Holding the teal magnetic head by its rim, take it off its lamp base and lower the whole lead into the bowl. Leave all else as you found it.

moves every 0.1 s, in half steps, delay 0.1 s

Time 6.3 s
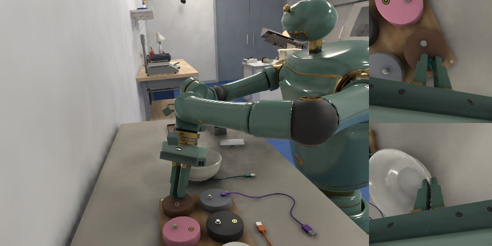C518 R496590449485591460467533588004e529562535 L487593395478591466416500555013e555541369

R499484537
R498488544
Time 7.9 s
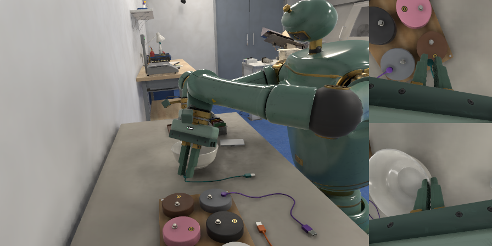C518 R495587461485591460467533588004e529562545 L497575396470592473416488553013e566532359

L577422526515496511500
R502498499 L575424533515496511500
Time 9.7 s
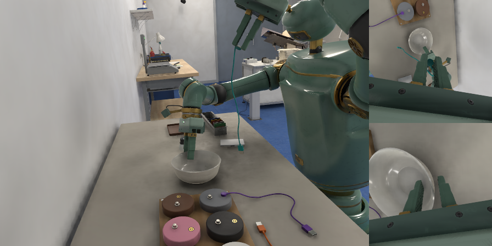C518 R495592447486593465467529590028e529561531 L528506418449586499419452534013e577501366

R506474509 L421494507
R508458514500500500503e496484512 L421498507
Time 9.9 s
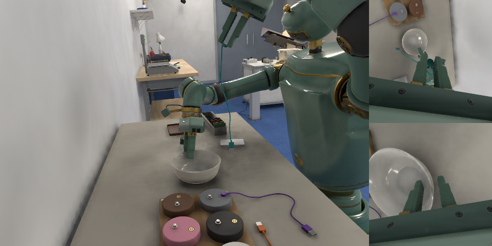C518 R496591448486593465467529590028e529559532 L519504418449586499419452534013e573501369

R513448527e495480521 L421500507
R516446541500500500510 L422500509
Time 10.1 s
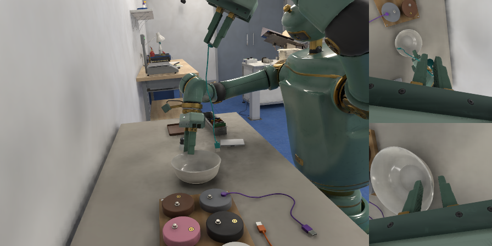C518 R497585451486592465467529590031e528557534 L509504419449586499419452534013e570501373

R523450560 L422500509
R530462576499500498511 L426500508
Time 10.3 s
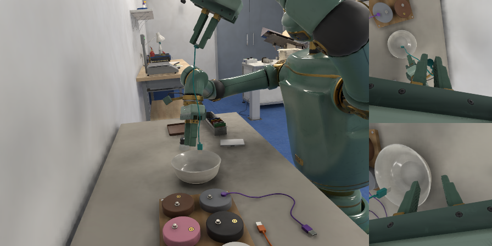C518 R498580455485592464467529590041e528555540 L502504419449586499419452534013e566501377

R532474588 L445500507
R534480592501498497511 L470500505
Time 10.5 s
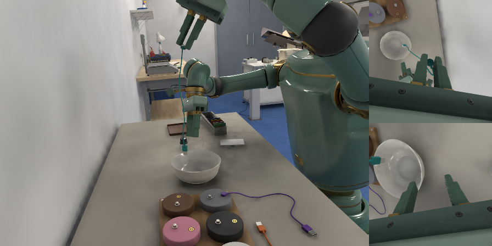C518 R502576467485592464467530590052e528554549 L493504420449586499419452534013e563500381

R535482594 L490500502
R534482592502500499507 L498500501
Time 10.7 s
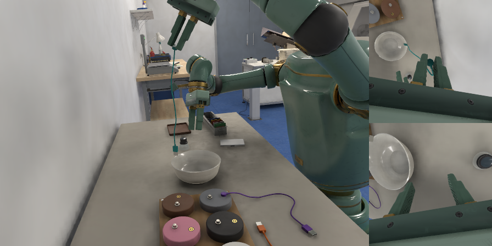C518 R505574477486592464467530590063e530554559 L492504420448585499419452534013e563501382

R531486580
R524490561501500497500e523504553
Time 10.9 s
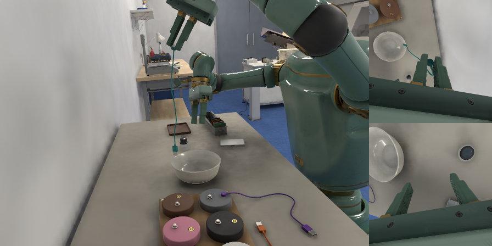C518 R508573484485592465467529590069e533554567 L492504420448585499420451534013e562501382

R514494535
L501500497
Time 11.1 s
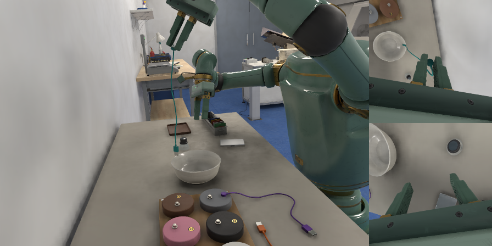C518 R510572490486592465467529590069e535554571 L492504420448585499420451534013e562501382

hold
hold
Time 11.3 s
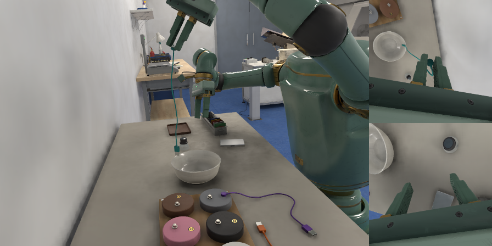C518 R510572490486593465467529590069e535554571 L492504420448585499420451534013e562501382

hold
hold
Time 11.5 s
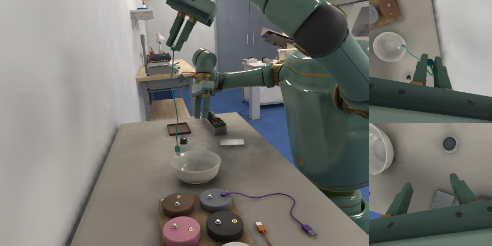C518 R510572490486593465467529590069e535554571 L492504420448585499420451534013e562501382

hold
hold
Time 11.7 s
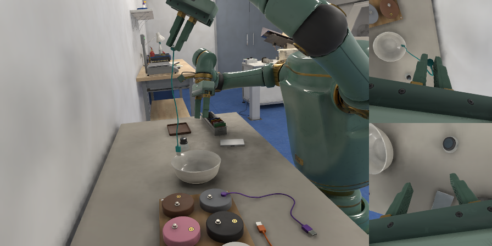C518 R510572490486593465467529590069e535554571 L492504420448585499420451534013e562501382

hold
hold
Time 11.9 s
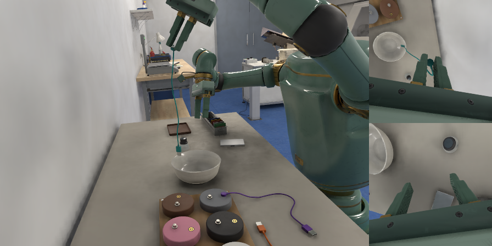C518 R510572490486593465467529590069e535554571 L492504420448585499420451534013e562501382

hold
hold
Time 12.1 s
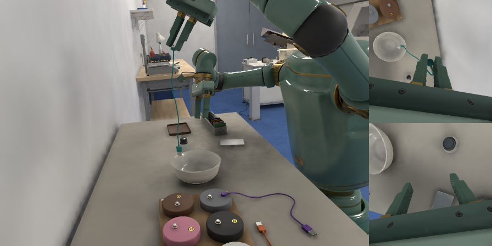C518 R510572490486593465467529590069e535554571 L492504420448585499420451534013e562501382

hold
hold
